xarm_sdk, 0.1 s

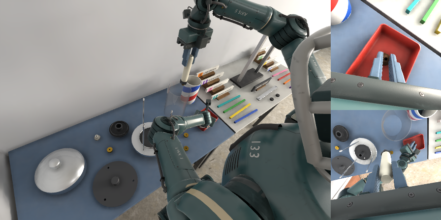R 486 -85 420, 1 0 -100, -1 -100 0, 25. L 411 -262 31, 30 -61 -74, -90 -44 -1, 14. Base. Camera 122 315 766, 47 -43 -77, -56 -82 11
right.set_servo_cartesian([486.0, -85.2, 420.3, -179.9, -0.3, -0.6])
right.set_gripper_position(191)
left.set_servo_cartesian([410.7, -261.7, 30.7, -179.4, -42.5, -64.5])
left.set_gripper_position(105)
base.move(0.0, 0.0, 0.0)

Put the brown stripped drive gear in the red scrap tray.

right.set_servo_cartesian([485.9, -85.4, 420.1, -179.9, -0.3, -0.6])
right.set_gripper_position(114)
left.set_gripper_position(30)
